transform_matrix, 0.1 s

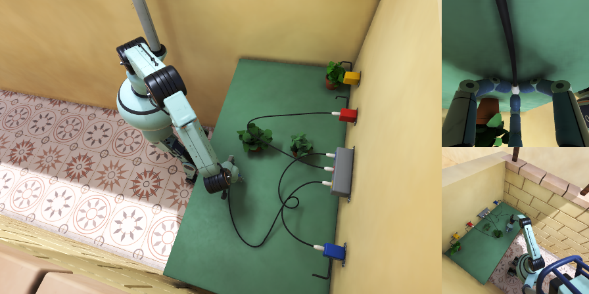R 426 -261 6, -3 54 -84, -89 36 27, 16, tips 0 -16 132, 13 8 133, -15 9 133. Base. Camera 655 -668 1043, -26 42 -87, 95 28 -15
matrix: -0.445 -0.895 -0.032 0.426 -0.760 0.358 0.543 -0.261 -0.474 0.266 -0.839 0.006; gripper: 0.016; thumb: 0.000 -0.016 0.132; index: 0.013 0.008 0.133; middle: -0.015 0.009 0.133
base: 0.000 0.000 0.000

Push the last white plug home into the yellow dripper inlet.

matrix: -0.453 -0.891 -0.043 0.424 -0.755 0.357 0.550 -0.259 -0.474 0.282 -0.834 0.001; gripper: 0.015; thumb: 0.000 -0.012 0.132; index: 0.014 0.008 0.132; middle: -0.016 0.009 0.132
